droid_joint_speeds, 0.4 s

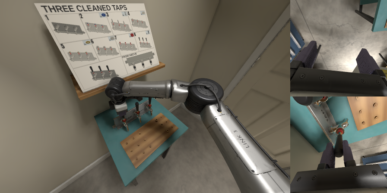R joints 100 14 -98 79 -82 83 -30, 586 -10 996, 6 2 -100, -100 -7 -7, 21. L joints -6 122 27 121 127 -89 40, 356 353 1175, 0 0 -100, 0 -100 0, 94. Torso joints 351. Base. Head -19 44. Camera 238 -27 1425, 68 -23 -69, -32 -95 0

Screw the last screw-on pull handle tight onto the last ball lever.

[0.05, -0.01, -0.09, -0.01, 0.06, -0.06, 1.99, 1.00, 0.00, 0.00, 0.00, 0.00, 0.00, 0.00, 0.00, 0.00, 0.001, 0.000, 0.000, 0.000, 0.00, 0.00]
